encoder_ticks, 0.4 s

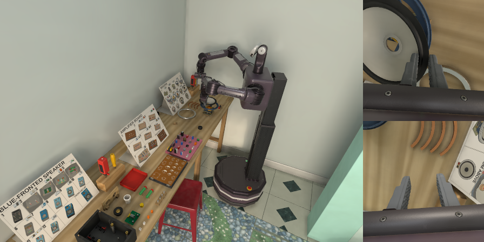R joints 123 56 -129 90 -80 18 -153, 507 -379 1012, 0 0 -100, 100 4 0, 39. L joints 99 7 -106 91 -55 15 -16, 424 -126 950, -9 -33 -94, 23 91 -34, 15. Torso joints 745. Base. Camera 376 1658 1964, 12 -82 -57, -99 -16 3
3452,2682,585,3068,1140,2253,308,39,3177,2122,842,3087,1419,2216,1871,15,745,0,0,2048

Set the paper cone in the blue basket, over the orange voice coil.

3452,2681,585,3069,1140,2253,310,39,3151,2084,826,3068,1436,2203,1846,12,745,0,0,2048
